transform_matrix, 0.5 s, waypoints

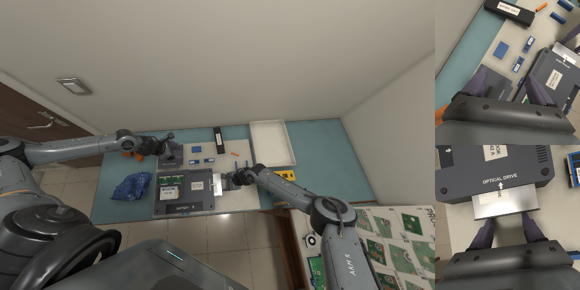R 335 33 45, -24 41 -88, 87 50 -1, 60. L 366 337 178, 36 -30 -88, -64 -77 0, 80. Base. Head 25 68. Camera 212 24 946, 34 16 -93, 42 -91 0
right matrix: -0.434 0.868 -0.241 0.335 0.768 0.496 0.406 0.033 0.472 -0.009 -0.882 0.045; gripper: 0.060
left matrix: 0.680 -0.640 0.359 0.366 -0.565 -0.769 -0.300 0.337 0.468 0.002 -0.884 0.178; gripper: 0.080
base: 0.000 0.000 0.000
head: 0.437 1.186

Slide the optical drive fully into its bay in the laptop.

right matrix: -0.434 0.869 -0.240 0.314 0.768 0.495 0.407 0.070 0.472 -0.008 -0.882 0.044
left matrix: 0.680 -0.640 0.358 0.366 -0.565 -0.768 -0.301 0.337 0.467 0.002 -0.884 0.178
